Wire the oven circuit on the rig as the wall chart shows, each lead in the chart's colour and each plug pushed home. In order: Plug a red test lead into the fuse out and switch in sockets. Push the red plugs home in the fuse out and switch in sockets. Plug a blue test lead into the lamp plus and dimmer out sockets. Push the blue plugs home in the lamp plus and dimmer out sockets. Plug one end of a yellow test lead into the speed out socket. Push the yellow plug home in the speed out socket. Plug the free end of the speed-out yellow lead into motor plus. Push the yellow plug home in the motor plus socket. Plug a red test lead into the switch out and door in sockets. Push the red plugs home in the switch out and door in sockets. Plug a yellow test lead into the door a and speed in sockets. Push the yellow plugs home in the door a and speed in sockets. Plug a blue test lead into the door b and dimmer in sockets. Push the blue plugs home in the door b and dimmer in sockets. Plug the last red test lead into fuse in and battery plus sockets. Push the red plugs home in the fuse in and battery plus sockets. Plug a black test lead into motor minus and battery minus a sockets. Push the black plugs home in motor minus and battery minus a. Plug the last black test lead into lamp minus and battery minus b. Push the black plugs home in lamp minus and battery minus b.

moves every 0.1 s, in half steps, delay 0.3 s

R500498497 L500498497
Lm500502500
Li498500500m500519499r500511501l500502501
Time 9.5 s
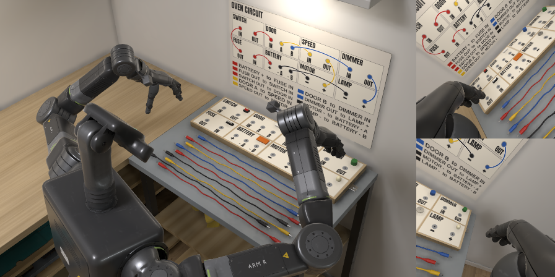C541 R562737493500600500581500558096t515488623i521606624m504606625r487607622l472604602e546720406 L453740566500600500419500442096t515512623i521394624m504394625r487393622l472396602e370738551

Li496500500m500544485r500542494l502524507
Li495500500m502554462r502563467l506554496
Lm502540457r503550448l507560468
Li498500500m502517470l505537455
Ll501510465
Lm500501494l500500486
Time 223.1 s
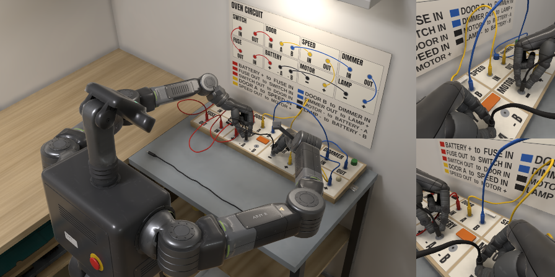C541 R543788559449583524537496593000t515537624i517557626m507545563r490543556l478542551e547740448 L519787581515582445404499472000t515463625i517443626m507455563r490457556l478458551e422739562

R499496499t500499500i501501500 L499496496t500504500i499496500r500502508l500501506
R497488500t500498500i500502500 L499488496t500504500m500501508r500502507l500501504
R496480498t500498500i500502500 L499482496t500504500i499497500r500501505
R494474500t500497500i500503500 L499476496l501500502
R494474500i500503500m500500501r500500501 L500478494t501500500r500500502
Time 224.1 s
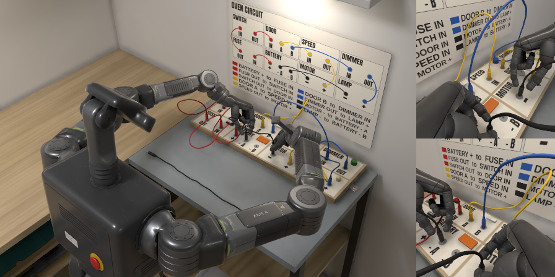C541 R542783559449583524537496593006t515532624i517562626m507544565r490542557l478542551e547737448 L520783580515582445404499472005t515468624i515438626m507456574r490460566l479460558e421737563

Rm499500502r500498504l501499503
Rl500500502 Ll501500501
Rt500503500i500498500m500501503r500501503l500500501 Lt500497500i500504500
Rt500505500i500496500m500501502 L497500500t500495500i501506500
R499498499t500505500i500496500 Lt500495500i501507500
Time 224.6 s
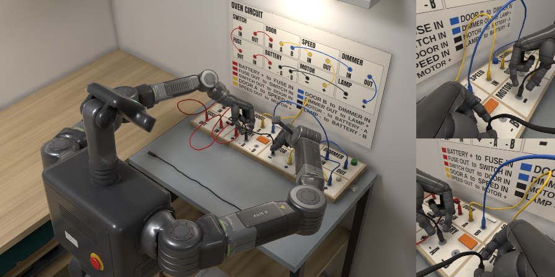C541 R542783559449583524537496593005t515532624i516561625m506543572r490539563l479539559e547737448 L520783580515582445404499472004t515467624i515439626m507456574r490460566l478461559e421737563

Rt500505500i500495500 Lt500495500i501507499
Rt500505500i500495500 Lt500497499
Rt500500499 Lt501492497i502509497m500500498r500500498l500500498
Rt500506498i501494498m500500499r500500499 Lm500500497r500500497
Rt500509497i501492497m500500497r500500497l500500497 Lm500500497r500500497l500500497
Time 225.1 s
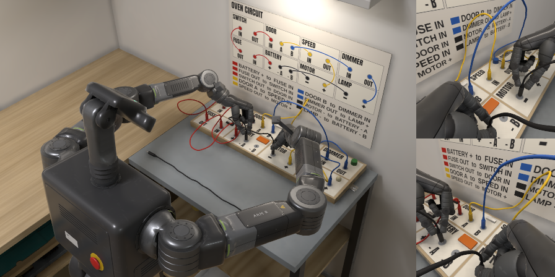C541 R542783559449583524537496593000t515537625i516557626m506543574r490540566l479539560e547737448 L520783580515582445404499472000t515464625i516445626m507456574r490460566l479461560e421737563

Rl501500497 Lm500500497r500500497
Rm500500497r500500497 Lt500492498m500500497r500500497l500500498
Rm500500497r500500497l501501498 Lm500500497l500500498
Rm500500497r500500497l500500498
Lm500500498r500499498l500499498
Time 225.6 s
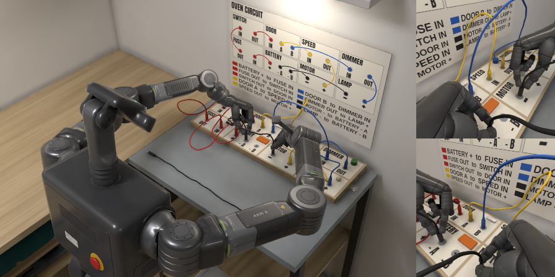C541 R542783559449583524537496593000t515538624i516555626m506544572r490540564l479539557e547737448 L520783580515582445404499472000t515464624i517446626m507456570r490460563l479461557e421737563

Rm500500497r500501498l500501498
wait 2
R499504499 L499502499
R500510497 L499508499
R499514496 L499514499
R499518496 L499518499
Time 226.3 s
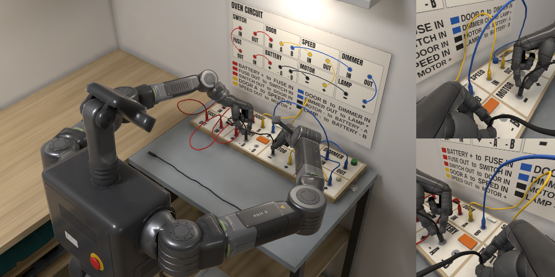C541 R542783559449583524537496593000t515539624i516556626m506544567r490541559l479541554e547737448 L520783580515582445404499472000t515463625i517446626m507456566r490459559l478459554e421737563

R500522497 L497520500
R500526497 L497524500
R499526499 L497528500
R500528497 L496530501
L499524501
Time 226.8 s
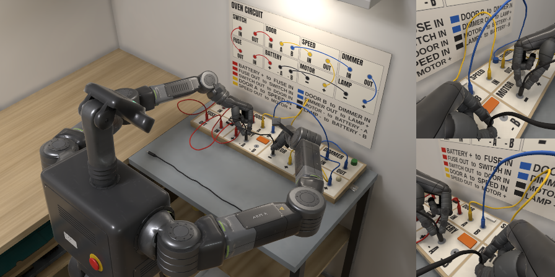C541 R543784559449583524537496593000t516538624i516556626m506544567r490541559l479541553e547739448 L520784580516582445404500472000t516464625i517446626m507456566r490459559l478459554e422739562

R497520497
L496522498501500504500
hold
hold
hold
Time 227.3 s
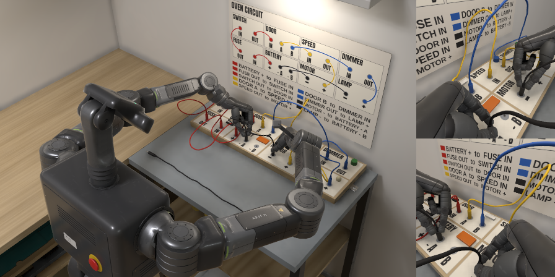C541 R543786559449582525538495593000t517538625i516555626m506544567r490541559l479541553e547740448 L520786581516582445404500472000t517464625i518447626m507456566r490459559l478459554e423740561

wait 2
R497516497t499505499i501496499 L496518498i500507498r500499500
R497512497t500501500i500499500 L496514498t498496499i499502499m500500503r500500502l501500502
R499506499t500499500i500501500 L497508500t498501499i499496499m500500506r500501504l500500503
R500498497t500498500i500501500 L497500503t498503499i498493499m500501507l500500503
R507488493t499498500i499502500 L494490508t498504500i498493500m499500505l500500503e503486500
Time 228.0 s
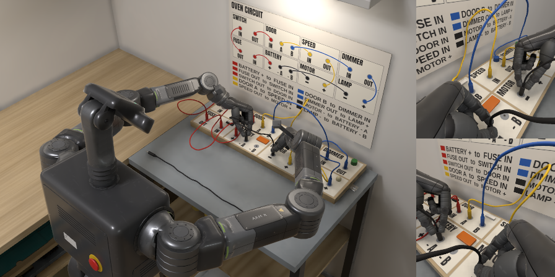C541 R543786559449582525538495593000t517538625i516556626m506544567r490541559l479541553e547740448 L520786580516582445404500472000t517464625i517446626m507456566r490459559l478459554e423740561

R514478485499500499500t499497500i499503500 L489476512i499495500r500500502
R505466469497502494500t499497500i499504500 L477462504505498503500i500498500m500500501r500500502l500500502
R488460454495502491500t499497500m500499503r500500502l500499502 L462460488510498505500r500500502l500501501
R469454444491502487500t499498500m500500505r500499505l500500503e524438452 L451452466514496506500t500499500i500501500r500500502
R454452439489504485500t498499500m500500505e520426450 L442452447515494511500
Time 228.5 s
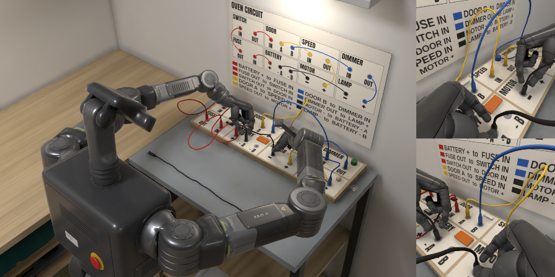C541 R545784558449583524537497593000t517535625i516558626m506544567r490541559l479541553e548738447 L519784583515583445404498472005t515468624i515439625m506456574r490460563l478460558e423737562

R446452433488504481500m500500504r500500504l500500502 L435452440519492512500l501501501
R447454432486504478500m500500502r500500502l500500502 L434454441522492515500
R455462435483506475500m500500502 L432462451524490518500e442426501
R464472441480506472500l500499501 L434470465527490519500e453430496
R472480445479508471500 L435476475530490521500
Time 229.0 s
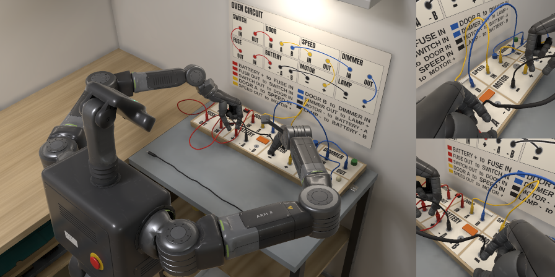C541 R538773544460590519540498592005t515533625i515561626m506543572r490540564l478541557e553723434 L506773575511590457406495467004t515467625i516440625m506457574r490460566l478461559e402725568

R473482446478508469500l500499501e488446505 L435478478531488523500
R475480448479506468500 L436476479533488522500
R475482448478506466500l501500501 L433480479533488522500
R477492448478508466500 L433490482531488523500
R480498451479508468500 L436496488531488523500
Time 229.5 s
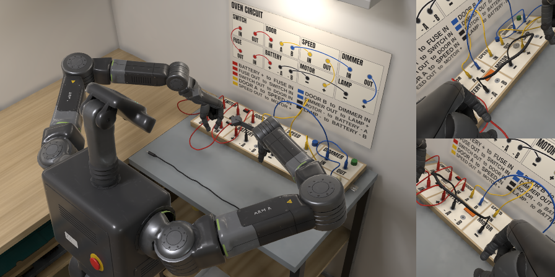C541 R530767529485599506546502589005t515532625i515561626m506543574r490540566l478539558e552709429 L489766567498598481411489456004t515467625i516440625m506457574r490460566l479461560e389708567

R486508451478508469500 L435508494531488523500
R489516451478508469500e477468537 L434516498531488523500
R491522451479508468500e475472541 L433522501531488523500
R491522451479508468500e478484544 L435526502533488522500
R494524452479508468500e475488550 L435526502533488522500
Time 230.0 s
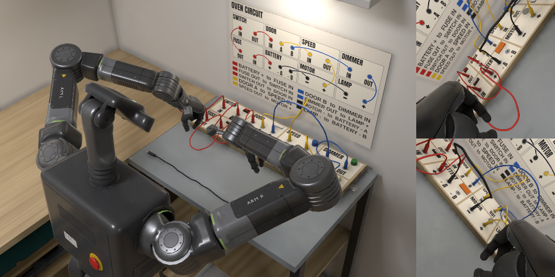C541 R526765515513598488553504585005t515532625i515561626m506543574r490540566l479539559e548698434 L471764565480598508419488443004t515467625i516440625m506457574r490460566l479461560e385699565

R494526452479508468500e471492555 L436526501531488523500
R493526450479508468500 L433528501531488523500
R493526450479508468500 L435530502531488523500e534500502
R495532456479508468500 L440532502533488522500e548508503
R496538463479506471500 L450538502531488520500e562518503
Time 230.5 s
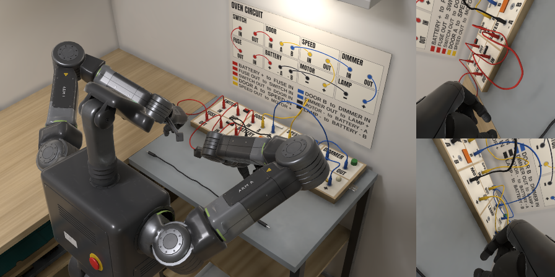C541 R525771502539587469560502580005t515532625i515561626m506543574r490540566l479539559e542694446 L454771566460586531428492432004t515467625i516440625m506457574r490460566l479461560e387697564

R499548474482506473500 L464548502527490519500e569534505
R499554484486506475500 L479554503523490517500e576542504
R500550492488504481500 L490550504519492512500
R502536496491502487500 L496536501514496509500
R500518497496502493500 L497518500508498506500
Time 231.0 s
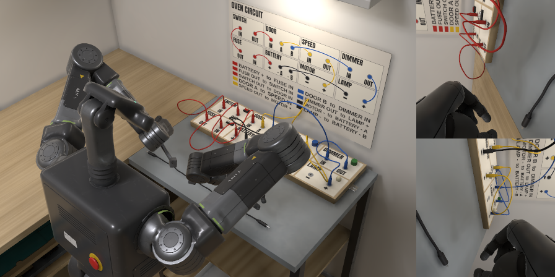C541 R525780491557567452565499576005t515532625i515561626m506543574r490540566l479539559e534698462 L439780568443567547436499423004t515467625i516440625m506457574r490460566l479461560e399701565

hold
hold
L500498497
hold
hold
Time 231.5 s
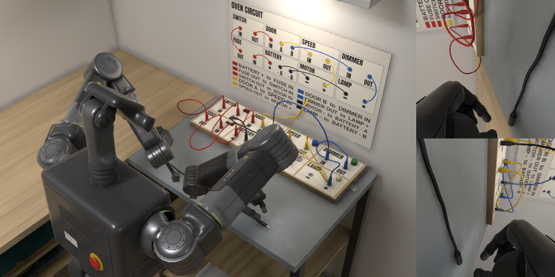C541 R525787490562557447566497575005t515532625i515561626m506543574r490540566l479539559e530707470 L437788569436557551439503421004t515467625i516440625m506457574r490460566l479461560e410708565

hold
R501500499 L501498499
R503500497
hold
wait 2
R499504499 L499504499
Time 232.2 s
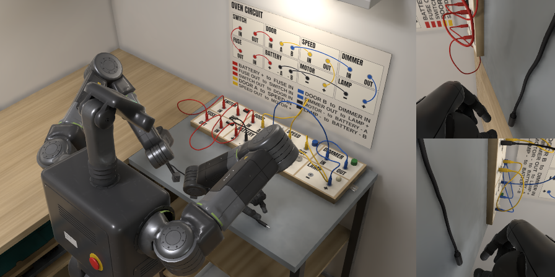C541 R525788490562557447566497575005t515532625i515561626m506543574r490540566l479539559e530707470 L437788569436557551439503421004t515467625i516440625m506457574r490460566l479461560e410708565

R499512499 L499512499
R500522497 L500522500500498500500
R501530499500502500500 L501528499
R501532499 L500532497
R500530497 L500530497
R500522497 L499522499
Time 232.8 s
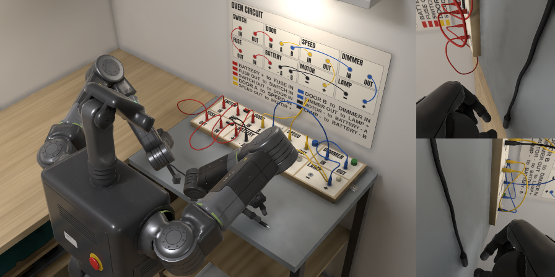C541 R525791490562557447567497575005t515532625i515561626m506543574r490540566l479539559e530709471 L437791570436557551440503420004t515467625i516440625m506457574r490460566l479461560e411710565

R500516497 L499514499
R499508499 L500508497
R499504499
Li500499500
Lt502500500
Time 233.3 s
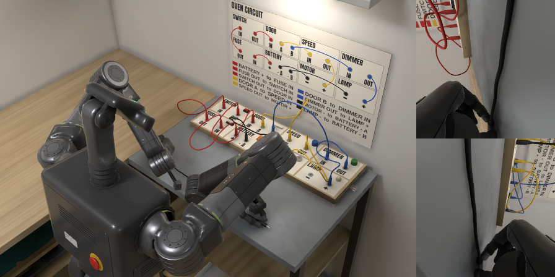C541 R526797490562557446567497574005t515532625i515561626m506543574r490540566l479539559e529715472 L437798570436557551440503420004t514467625i516440625m506457574r490460566l479461560e413716566

Rt502500499i500499499
Lt502501500
Lt503501500
R500502497
Rt502503499i501497499 Li500499501
Rt502505499i501495499m500500497r500500498l500500498
Rr500500497
Rm500500497l500500497 Lt504500500
Rm500500497r500500497
Rt501502500i501496499m500500497r500500497l500500498
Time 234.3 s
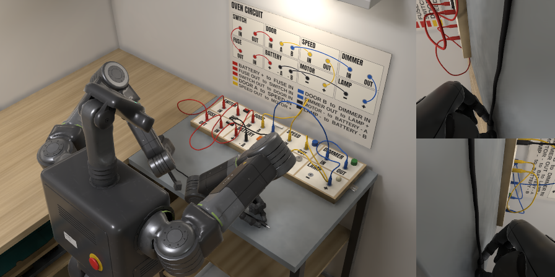C541 R526798490562557446567497574003t514534623i516560625m506543574r491540565l479539559e529715473 L437798570436557551440503420004t514467624i515440626m506457574r490460566l479461560e413716566

Rt501504499i501494498m500500497l500500498 Lt502498500i500503500
Rt501505499i501493498m500500497r499501498l500501498 Lt501496500i500505500
Rt501505499i501492498m500500497r499501498l501501498 L499502499t501495500i501506500
Rm500500497r500501498l500501498 Lt501495500i501507499
Rt501505499m500500497r500501498l500501498 Lt501499500i501505499
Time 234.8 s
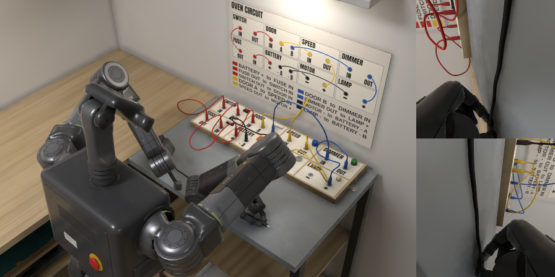C541 R526798490562557446567497574001t514536623i516559625m506544569r491540561l479540555e529715473 L438798570436557551440503420004t514467624i515440626m506457574r490460566l479461560e413716566

Ri501492498r500501498 Lt501495498i501508497m500500499r500500499l500499499
Rm500501498l500501498 Lt502491497i502512496m500500497r500500497l500500497
Rt501506498i501491497r500501499 Ll501500497
Lm500500497r500500497l501500497
Lm500500497r500500497l501499497
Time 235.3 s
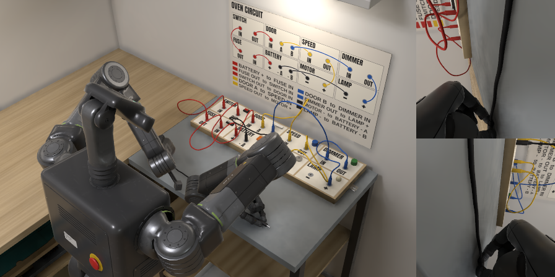C541 R526798491562557446567496574000t514537623i516559625m507544564r490542557l478541552e529715473 L438798570436557551440503420000t514465624i516442627m506457574r490460566l479461560e413716566

Li502512496m500500497r500500497
Lm500500497r500500497l500500498
R497498497t502508498i502489497r499501499e500492500 L497498497497500500500t501490497i502514495m500500497r500500497l500500498
R497492497500500503500i502488496e499488499 L499492496i503515495m500500497l500500498
R494476500503498506500e505476490 L502476493495502497500t502489497m500500497r499499498l500499498
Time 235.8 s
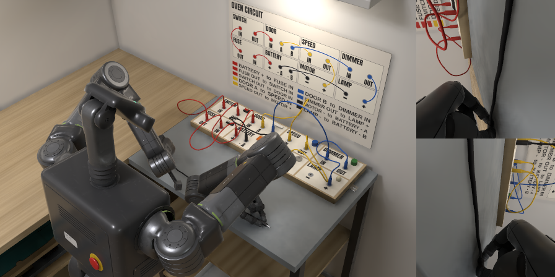C541 R526798491562557446567496574000t514537623i516559625m507545563r490542556l478542551e529715473 L438798570436557551440504420000t514464624i516443626m507456569r491460561l480460555e413716566

R493456504507498510500t501506498i501493498e513460478 L505456490491504492500t502490497i502512496m500500497e473456500
R490440507510496518500t500504499i500497499m500500501r500500501l501499501 L508438488482506489500t501493498i500508497m500499498
R488428508514496525500m500500502r500499502l501499502 L512428487475510484500t501494498i500506498m500499500r500498500l500499500
R491426511517494531500m500499503r500499502 L519426485471512480500m500500502l500500501
R498428513519494534500r500499502l500499502 L529428487469512480500r500499501e404468498
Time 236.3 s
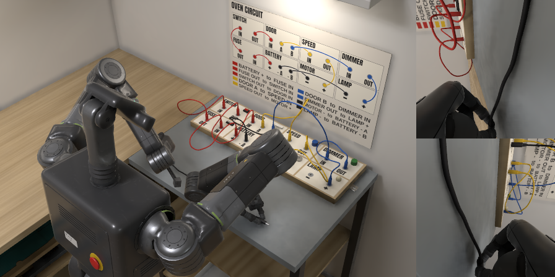C541 R525794491560560448566498575000t515536624i516557625m507545563r489543556l478542551e530710471 L438794569438561550439502421000t514464624i517444626m507456565r490459558l479459552e410712566

R513438518521492532500 L543434491467512478500l500500502e417490497
R530448521520492531500m500500501 L560444495467512478500
R544458525519494534500 L575452497467512478500
R554462527519494534500i501495499 L585454499469512477500i501507498m500500501r500500501
R557466527521494532500t501506498i501494498e534508403 L587456498470512479500t501492498i501509497r500501500l501500500
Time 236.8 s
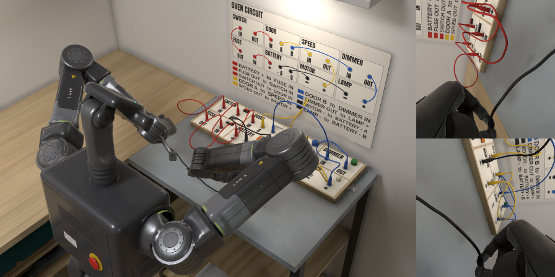C541 R523777495545581462562503578000t515536624i516558625m507544566r490542559l478540553e540696452 L445777566454581537431493428000t514465624i516444626m507456566r490458558l478459553e388701565

R555466526521492532500t501504499i501495499 L585458499470512479500t502491498i502510497m500500499r500500499l501500499
R554464527521492532500 L585458499469512477500t502490497i502511496m500499498r500499498l500500498
R554464527521494532500t501505498i501495498 L586460501469512477500t502489497i502512496m500500497r500499498
R555468529521494532500t500504499i500496498 L586462501467514478500t502487496i502513495m500499498r500499498l500499498e527506503
R555472529521494532500 L586466503467514478500
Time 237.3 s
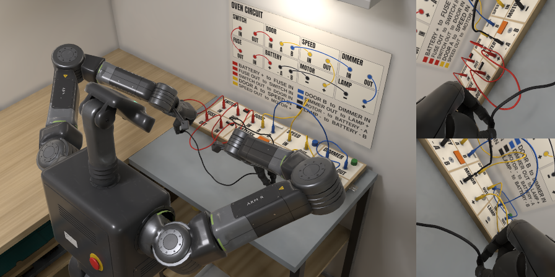C541 R535768503520596479556507583000t515536624i516558625m507544566r490542559l478540553e550697427 L467766565473595516422488439000t515465624i516444626m507456566r490458559l479459554e386700565

R555478531521492532500 L585474505469512477500
R552486534521492532500 L583486506469512477500t501488496m500500499
R550496535521494532500t501505499 L580496509469512477500
R550502538521494532500t502506498i501494498e508538509 L580504512469512477500
R552506540521494532500i501496499m500500499r500500499e506538516 L580508512469512477500
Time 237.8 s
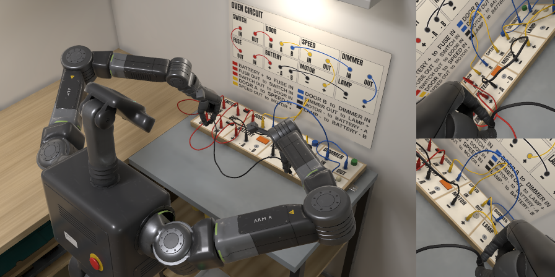C541 R548761512492600497548507587000t514536624i516558625m507544567r490542559l478540553e553704414 L490757564492599490413488452000t515465624i516444626m507455563r490457556l478458551e394703566

R549508540522494531500t501504499e507550526 L580512512467512478500
R546516539520494528500t501505499e505556536 L574520514470510479500
R542530538517494525500i501494498e503560548 L567536518474508483500
R539544538513496521500i500495499l501501499e498558555 L555556523480508486500
R534560534511496515500t500506498i500494498e493558555 L544576525484506488500
